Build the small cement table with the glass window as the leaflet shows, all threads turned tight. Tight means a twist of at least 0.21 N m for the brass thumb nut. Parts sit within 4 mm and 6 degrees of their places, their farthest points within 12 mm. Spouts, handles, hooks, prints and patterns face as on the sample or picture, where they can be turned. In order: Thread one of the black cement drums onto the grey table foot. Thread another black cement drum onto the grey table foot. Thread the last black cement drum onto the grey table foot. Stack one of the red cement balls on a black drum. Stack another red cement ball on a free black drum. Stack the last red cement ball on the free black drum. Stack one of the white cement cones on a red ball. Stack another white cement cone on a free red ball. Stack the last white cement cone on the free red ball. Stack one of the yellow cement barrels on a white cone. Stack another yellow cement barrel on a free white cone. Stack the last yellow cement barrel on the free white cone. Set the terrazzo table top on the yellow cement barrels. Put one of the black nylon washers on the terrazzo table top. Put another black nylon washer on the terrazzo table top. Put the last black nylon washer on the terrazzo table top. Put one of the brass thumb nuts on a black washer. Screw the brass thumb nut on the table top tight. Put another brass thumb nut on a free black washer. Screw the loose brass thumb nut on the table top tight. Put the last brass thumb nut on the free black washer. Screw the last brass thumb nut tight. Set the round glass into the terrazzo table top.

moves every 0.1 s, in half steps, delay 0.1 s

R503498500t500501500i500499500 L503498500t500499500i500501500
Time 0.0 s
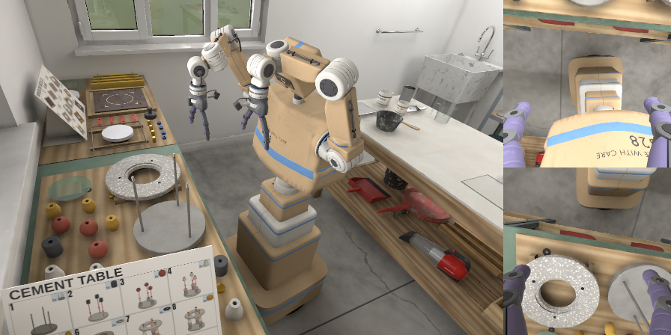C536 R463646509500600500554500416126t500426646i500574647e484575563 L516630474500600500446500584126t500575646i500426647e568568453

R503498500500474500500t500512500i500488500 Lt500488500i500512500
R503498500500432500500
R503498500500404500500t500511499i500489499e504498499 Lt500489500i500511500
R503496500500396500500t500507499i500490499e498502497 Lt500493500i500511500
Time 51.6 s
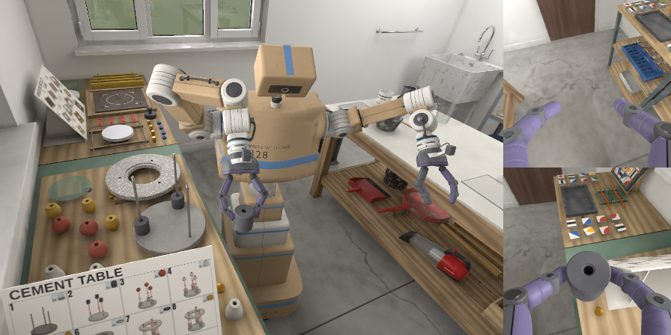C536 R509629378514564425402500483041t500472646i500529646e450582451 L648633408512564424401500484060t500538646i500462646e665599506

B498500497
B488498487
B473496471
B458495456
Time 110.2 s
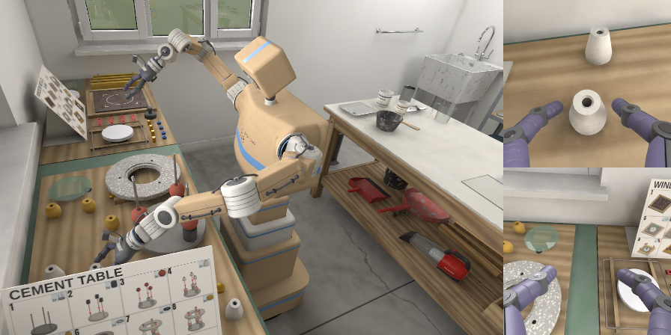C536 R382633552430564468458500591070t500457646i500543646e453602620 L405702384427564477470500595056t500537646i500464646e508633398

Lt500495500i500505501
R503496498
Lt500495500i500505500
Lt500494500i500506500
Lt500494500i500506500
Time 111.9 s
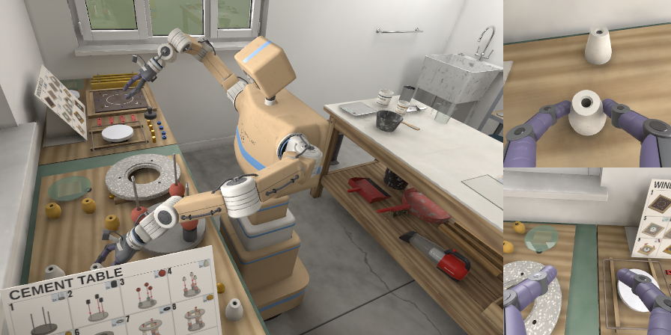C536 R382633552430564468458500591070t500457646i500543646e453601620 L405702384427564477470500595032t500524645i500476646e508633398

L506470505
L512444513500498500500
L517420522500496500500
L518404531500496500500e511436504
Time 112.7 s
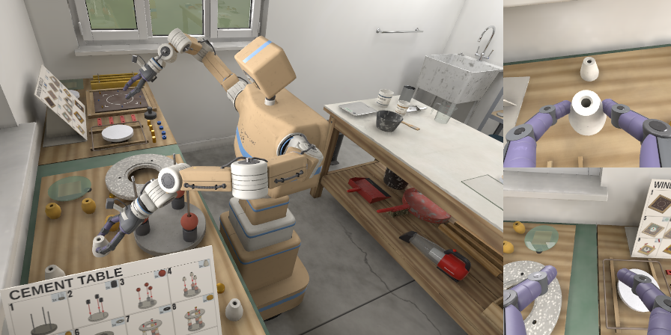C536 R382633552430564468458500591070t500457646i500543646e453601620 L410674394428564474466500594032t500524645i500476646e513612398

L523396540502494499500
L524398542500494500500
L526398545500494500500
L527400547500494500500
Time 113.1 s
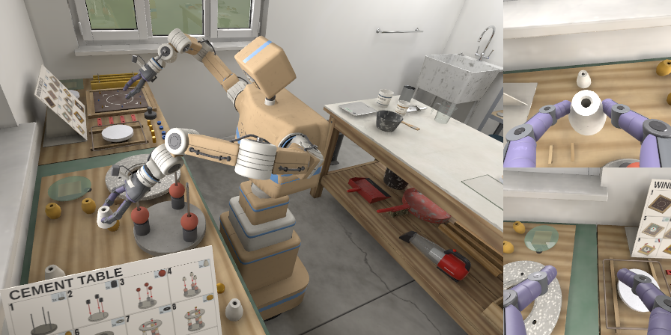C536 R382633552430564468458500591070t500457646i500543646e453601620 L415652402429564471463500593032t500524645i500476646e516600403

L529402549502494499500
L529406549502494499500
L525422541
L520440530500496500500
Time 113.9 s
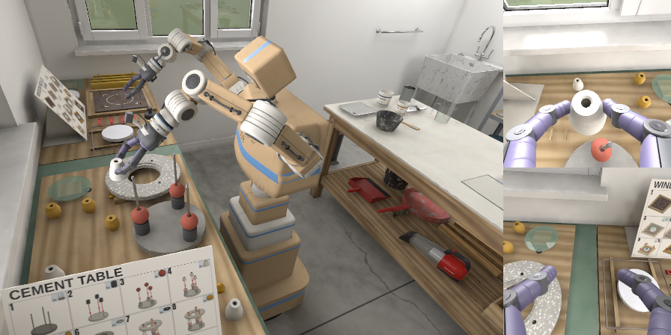C536 R382633552430564468458500591070t500457646i500543646e453601620 L422627415430564468458500591032t500524645i500476646e518587414

hold
L510498510
L515500524e503490510
L521504539e507480522
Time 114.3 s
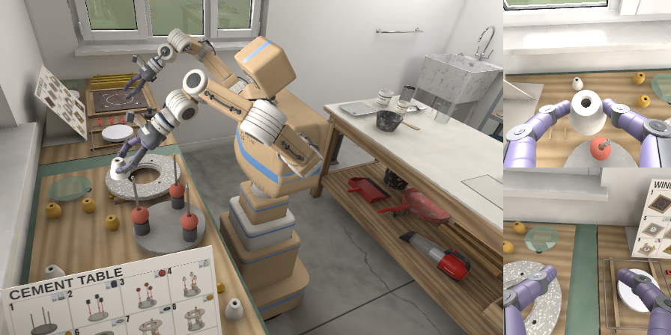C536 R382633552430564468458500591070t500457646i500543646e453601620 L424627419430564468458500591032t500524645i500476646e519586415

Re502496499 L525508547e505480524
L520518537
L513526520
L508530507
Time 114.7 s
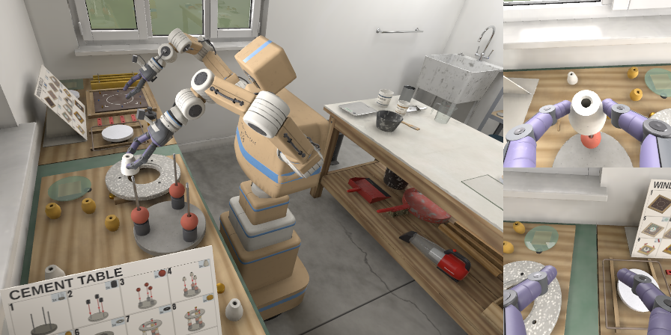C536 R383633552430564468458500591070t500457646i500543646e453601620 L427631426430564468458500591032t500524645i500476646e519583418

L506526501
L504522499
L504520499
L504520499
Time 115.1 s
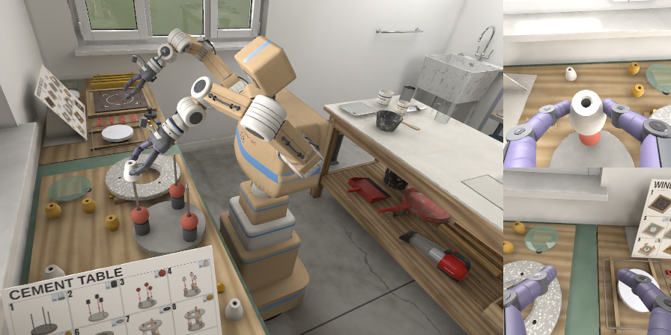C536 R382633552430564468458500591070t500457646i500543646e453601620 L427637426430564468458500591032t500524646i500476646e518585417

L503526498
L503540498
L503556498
L506566498
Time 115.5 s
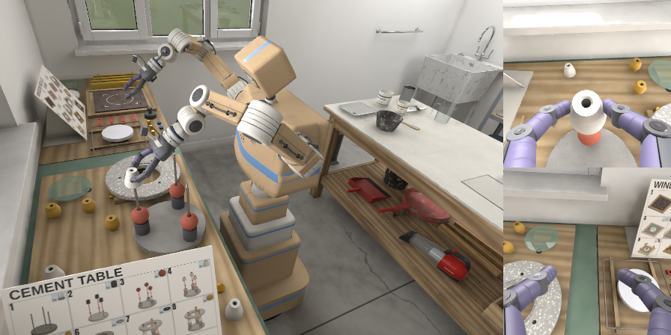C536 R382633552430564468458500591070t500457646i500543646e453601620 L426645426430564468458500591032t500524646i500476646e515589415

L506572498
L506572498
L506570498
L506560498e479528498
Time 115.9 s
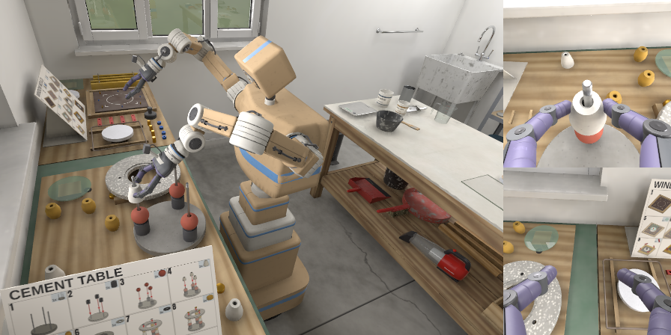C536 R382633552430564468458500591070t500457646i500543646e453601620 L427661426430564468458500591032t500524646i500476646e510596413

L506550498e483522500
L506534498
L505520496
L505508496
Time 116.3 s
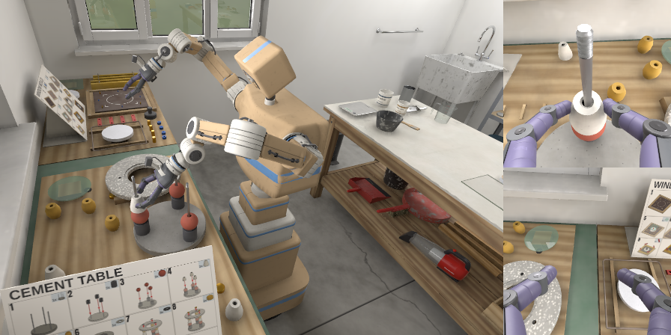C536 R382633552430564468458500591070t500457646i500543646e453601620 L427669426430564468458499591032t500525646i500476646e508599413

hold
hold
L505500496t500488497i500517495
Lt500501500i500501500
Lt500502500i500498500
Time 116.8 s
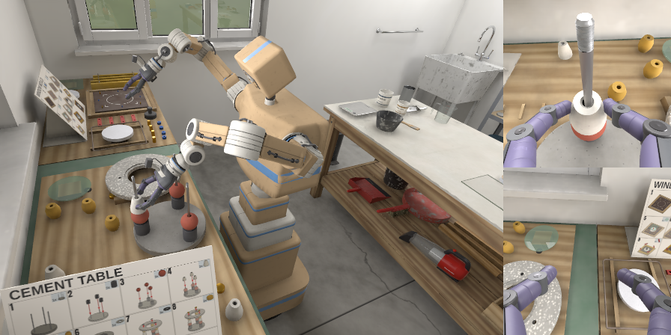C536 R382633552430564468458500591070t500457646i500543646e453601620 L427669426430564468458499591034t500526646i500476647e508599413

Lt500503500i500496500
Lt500508500i500490500
Lt500508499
Li500494500
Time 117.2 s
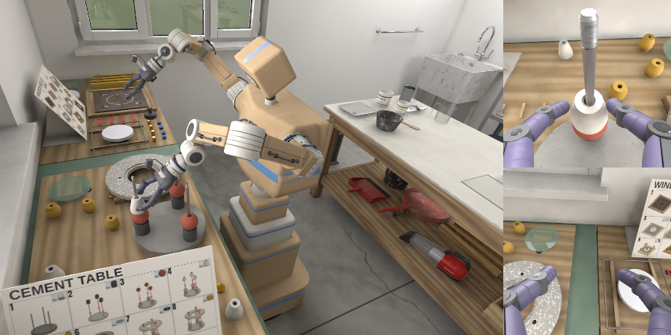C536 R382633552430564468458500591070t500457646i500543646e453601620 L427670425430564468458500591049t500534646i500468647e508599413

L503496500t500501500
hold
hold
hold
R495496506500502500500t500505500i500495500 L507486500
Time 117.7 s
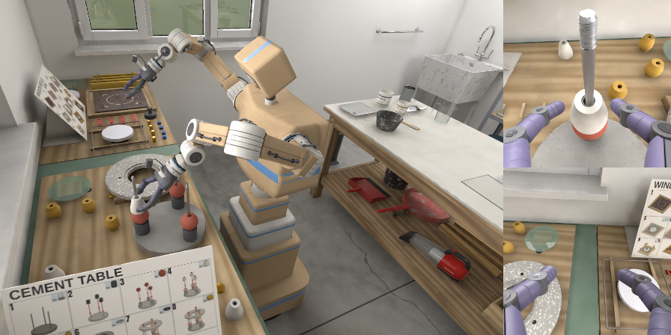C536 R382633552430564468458500591070t500457646i500543646e453601620 L427669426430564468458500591052t500535646i500466647e508599413

R485498516500506500500 L513470500
R469500528500516500500t500505500i500495500 L522446496
R454500539500524500500t500502500i500497500 L534428485
R446498548500530500500t500509499i500487499 L545420467500502500500
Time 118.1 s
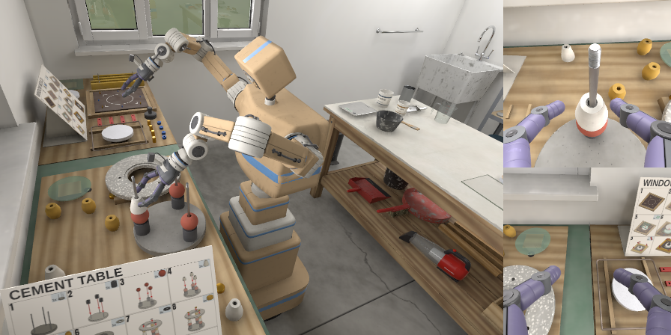C536 R375634558428565475467500594060t500462646i500538646e452601619 L431660424430564468458500591052t500535646i500466647e513594411

R441498554501534502500t500503500i500495500 L552422449
R437498562500538503500t500509499i500487498 L556430431
R437498567500536503500t500497501i500505501e487492472 L555442419
R446496568500536503500 L554452412499500498500
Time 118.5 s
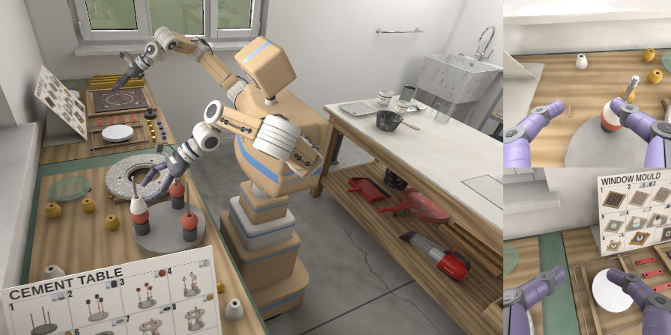C536 R362634571424565493492500600043t500469645i500528646e449600614 L441645411430564469459499591052t500535646i500466647e531591400

R459490558501532502500i500508501 L553460411499502498500e583516451
R472490543501524502500 L554460408
R486492528501514502500 L555462409
R495496516 L552468416498500501500
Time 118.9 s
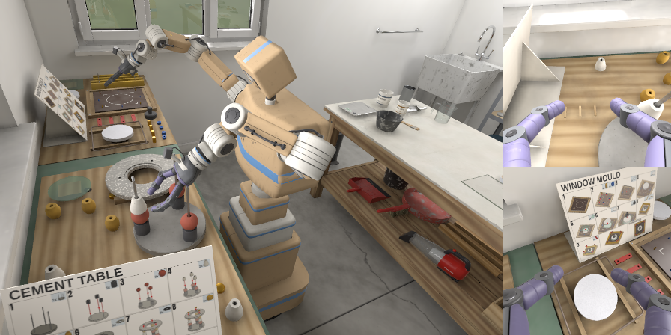C536 R355633581424564507509500600055t500464646i500536647e447598610 L452637392430564470460500592052t500535646i500466647e549595390

L545474427
L532482446500500500500
L521488464
L511494484
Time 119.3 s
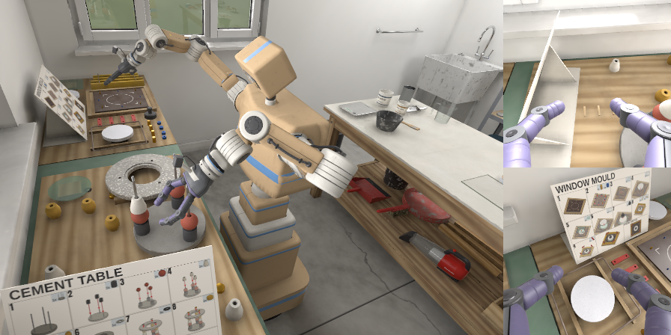C536 R354633581424564507510500600056t500464646i500536647e447598610 L459634380429564470461500592052t500535646i500466647e558601386

hold
R503496500 L503498500
hold
hold
B500500504
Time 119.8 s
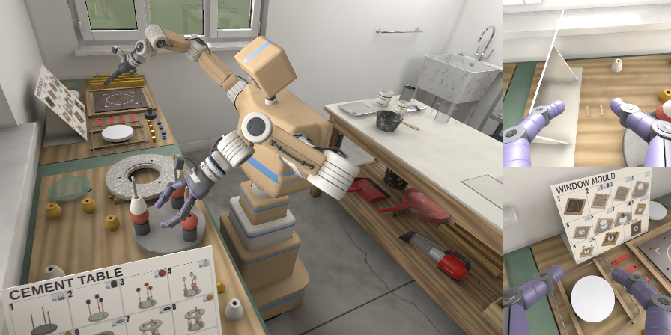C536 R354633581424564507510500600056t500464646i500536647e447598610 L460634379430564470460500592052t500535646i500466647e559601386

B500500513
B499500522
B499500532
B499501540
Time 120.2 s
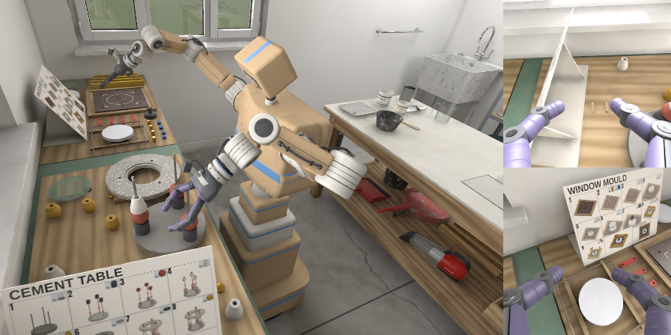C536 R351633570423564503503500600056t500464646i500536647e442598604 L469634375432564465455500589052t500535646i500466647e567601387

B499501548
B498500556
B498500564
B498501569
